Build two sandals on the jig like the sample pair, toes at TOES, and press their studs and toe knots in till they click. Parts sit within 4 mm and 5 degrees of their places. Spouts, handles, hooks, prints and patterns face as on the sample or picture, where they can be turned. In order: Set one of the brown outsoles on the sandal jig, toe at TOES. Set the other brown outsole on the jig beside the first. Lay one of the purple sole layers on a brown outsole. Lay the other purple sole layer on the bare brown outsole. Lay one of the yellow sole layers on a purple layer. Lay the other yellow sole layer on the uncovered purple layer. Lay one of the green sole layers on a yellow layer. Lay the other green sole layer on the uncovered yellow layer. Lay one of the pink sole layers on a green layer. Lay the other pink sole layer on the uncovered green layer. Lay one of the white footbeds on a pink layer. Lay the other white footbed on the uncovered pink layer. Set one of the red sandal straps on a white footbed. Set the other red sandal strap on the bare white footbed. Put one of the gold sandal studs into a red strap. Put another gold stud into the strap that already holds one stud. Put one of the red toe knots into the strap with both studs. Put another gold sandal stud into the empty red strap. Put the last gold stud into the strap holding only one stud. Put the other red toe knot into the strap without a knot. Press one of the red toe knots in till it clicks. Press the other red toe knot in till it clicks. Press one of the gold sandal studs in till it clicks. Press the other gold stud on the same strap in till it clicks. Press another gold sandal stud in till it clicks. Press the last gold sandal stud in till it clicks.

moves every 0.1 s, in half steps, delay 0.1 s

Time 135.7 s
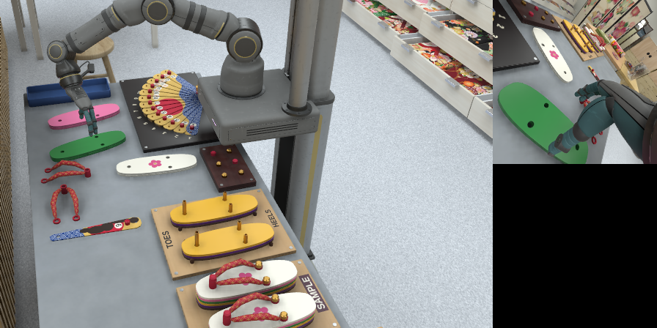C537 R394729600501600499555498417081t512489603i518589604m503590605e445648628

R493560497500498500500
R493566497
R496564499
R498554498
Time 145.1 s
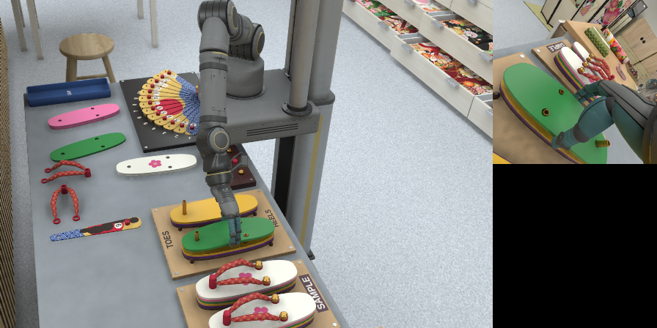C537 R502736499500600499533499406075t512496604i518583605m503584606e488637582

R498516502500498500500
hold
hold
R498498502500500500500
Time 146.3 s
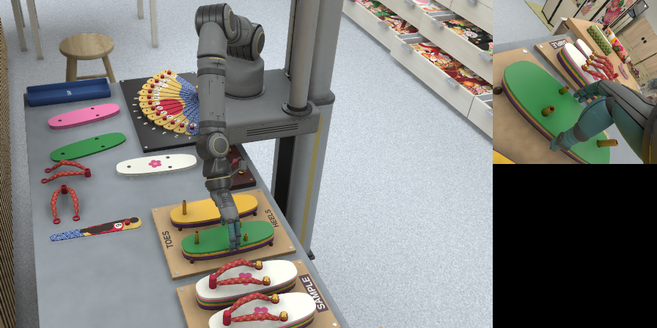C537 R502738499499600499534499406080t512494604i518586605m503586606e487638581

Rt500495499
Rt500497499i499502499
hold
hold
hold
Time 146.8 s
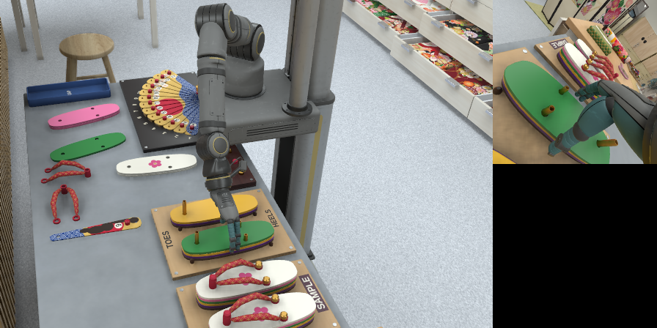C537 R502738499499600499534499406081t512489603i518589604m503589606e487638581

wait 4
R498496500
R498480500
R498460502e524474510
R493430507
R487408516
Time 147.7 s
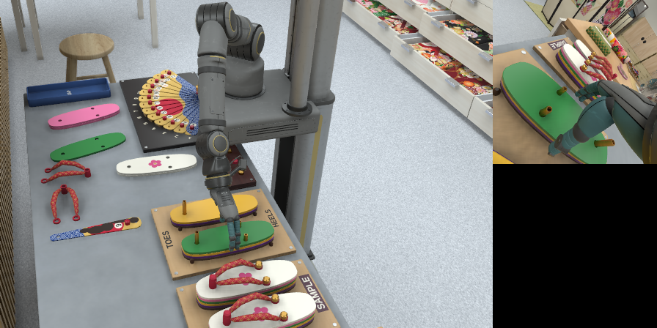C537 R501735499499600499534499406081t512489603i517589604m503589606e490635583

R461406535500498500500
R435418560500496500500
R410446580500494500500
R396470594500492500500
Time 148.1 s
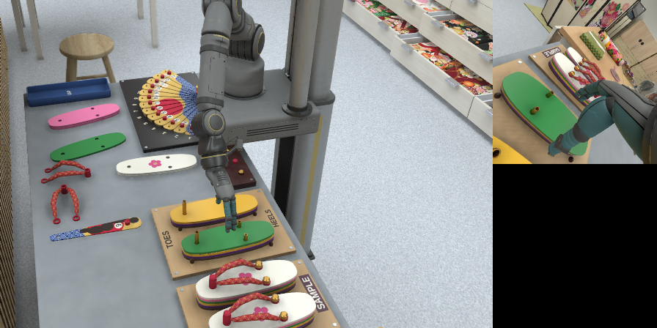C537 R495721504499600499535499406081t512489603i517590604m503589606e489625592

R391488599502492500500
R387496602502492500500
R388498604500492498500e455482560
R388500604500492498500e461484557
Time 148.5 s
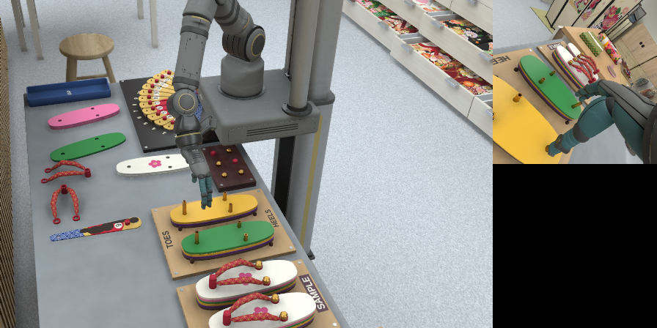C537 R479719519499600499539499408081t512489603i517590604m503589606e480621602

R388500604500492498500
R388500604500492500500
R388500604
R388498604502494500500
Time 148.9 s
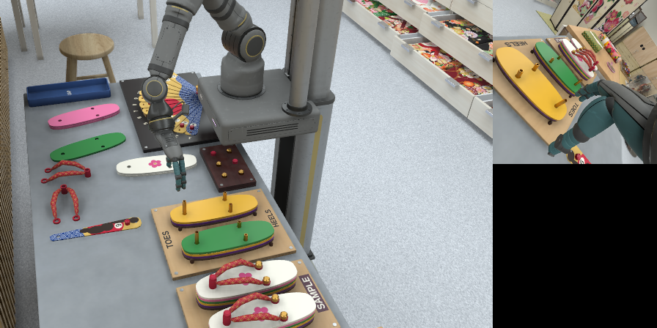C537 R464719533500600498542499409081t512489603i517590604m503589606e476620608

R388500604502492500500
R388500604502492500500
R388500604500492500500
R388500604500492500500
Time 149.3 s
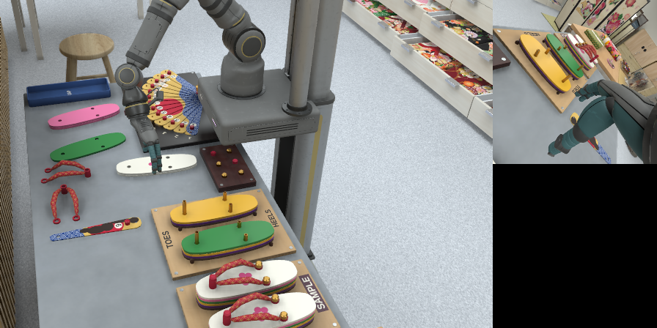C537 R445719551500600499546499411081t512489603i517590604m503589606e469620616

R388500604500492500500
R386500604502492500500
R388500604502494500500
R388500604500494500500
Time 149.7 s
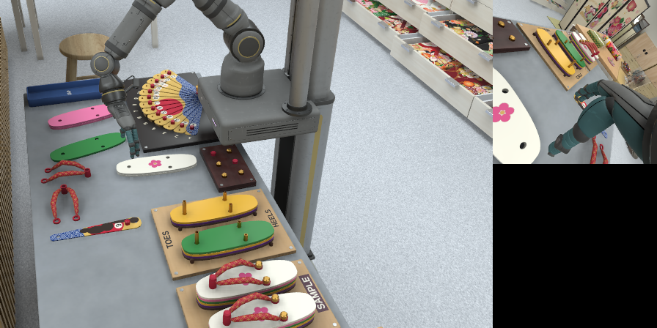C537 R427719567500600499550499413081t512489603i517590604m503589606e463624621

R388500604500494500500e451546522
R388500604500492500500
R388502604500492500500
R391506601500492500500
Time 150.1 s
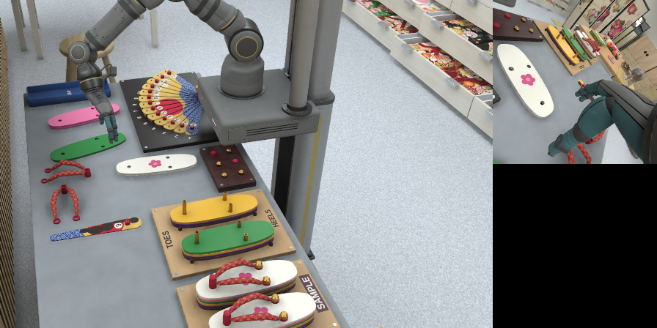C537 R410719583501600498553498415081t512489603i517590604m503589606e455632625

R402522591500494500500
R417540577502494500500
R444552554
R467552532
